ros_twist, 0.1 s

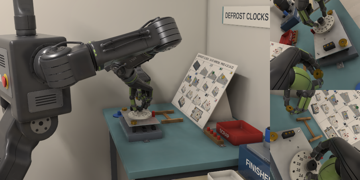R 457 2 112, 1 0 -100, 99 15 1, 35, tips 15 22 124, 24 72 125, 6 72 125, -10 40 66, -21 39 59. L 570 171 101, 1 -1 -100, 11 99 -1, 17, tips 16 -30 124, 23 -64 125, 6 -60 125, -10 -43 55, -22 -42 51. Base. Camera -305 -1091 514, 54 80 -24, 82 -57 -3

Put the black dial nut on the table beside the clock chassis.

right_twist: {linear: {x: 0.000, y: 0.000, z: 0.000}, angular: {x: 0.00, y: 0.00, z: 0.00}}
right_gripper: {position: 0.035}
right_thumb: {thumb_x: 0.000, thumb_y: 0.000, thumb_z: 0.000}
right_index: {index_x: 0.000, index_y: 0.000, index_z: 0.000}
right_middle: {middle_x: 0.000, middle_y: 0.000, middle_z: 0.000}
right_ring: {ring_x: 0.000, ring_y: 0.000, ring_z: 0.000}
right_little: {little_x: 0.000, little_y: 0.000, little_z: 0.000}
left_twist: {linear: {x: 0.017, y: 0.064, z: -0.113}, angular: {x: 0.01, y: -0.01, z: -0.11}}
left_gripper: {position: 0.001}
left_thumb: {thumb_x: -0.002, thumb_y: -0.015, thumb_z: -0.010}
left_index: {index_x: 0.001, index_y: 0.012, index_z: 0.001}
left_middle: {middle_x: 0.000, middle_y: 0.000, middle_z: 0.000}
left_ring: {ring_x: 0.000, ring_y: 0.000, ring_z: 0.000}
left_little: {little_x: 0.000, little_y: 0.000, little_z: 0.000}
cmd_vel: {linear: {x: 0.000, y: 0.000}, angular: {z: 0.00}}
